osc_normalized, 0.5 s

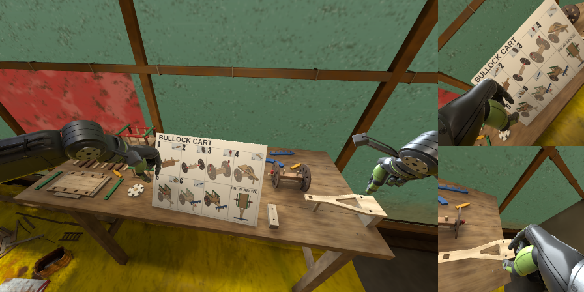R 461 -422 204, 0 0 -100, 77 -64 0, 13, tips 15 27 125, 16 66 125, 7 44 74, -10 40 66, -22 39 60. L 444 249 210, 1 1 -100, -94 35 -1, 10, tips 15 -29 124, 15 -64 125, 6 -43 74, -10 -40 66, -22 -39 59. Base. Camera 108 8 581, 81 7 -58, 8 -100 0

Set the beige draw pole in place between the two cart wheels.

[0.000, 0.005, 0.002, 0.000, 0.000, 0.000, 0.73, 0.000, 0.000, 0.000, 0.000, 0.000, 0.000, 0.000, 0.000, 0.000, 0.000, 0.000, 0.000, 0.000, 0.000, 0.000, 0.000, 0.005, -0.001, 0.000, 0.000, 0.000, 0.80, 0.000, 0.000, 0.000, 0.000, 0.000, 0.000, 0.000, 0.000, 0.000, 0.000, 0.000, 0.000, 0.000, 0.000, 0.000, 0.162, 0.761, -0.071]
